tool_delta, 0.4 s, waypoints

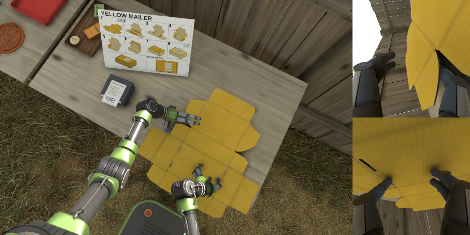R 153 1306 96, 28 82 50, -82 -7 56, 80, tips 0 -49 145, 12 48 146, -12 47 147. L 92 1260 331, 97 13 -21, -7 97 25, 68, tips 0 45 145, 12 -41 147, -12 -41 147. Base. Camera 2179, 0 96 27, 100 0 0

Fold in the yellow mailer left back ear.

R505498507500501500501t500500501i500500500m500500500 L504489496506506510485t500495500i500500500m500500500 B499499500
